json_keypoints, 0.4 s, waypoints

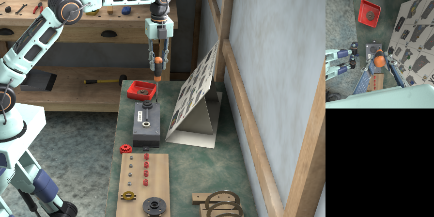R 478 411 250, 0 -1 -100, 87 50 -1, 32. Base. Camera 799 -1054 1051, -16 81 -56, 98 22 3
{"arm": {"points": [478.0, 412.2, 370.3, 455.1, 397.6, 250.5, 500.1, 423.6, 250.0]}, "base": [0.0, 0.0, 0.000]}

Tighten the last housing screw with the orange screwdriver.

{"arm": {"points": [476.8, 411.3, 369.3, 473.9, 389.2, 249.5, 479.7, 431.4, 249.1]}, "base": [-0.1, 0.2, 0.000]}
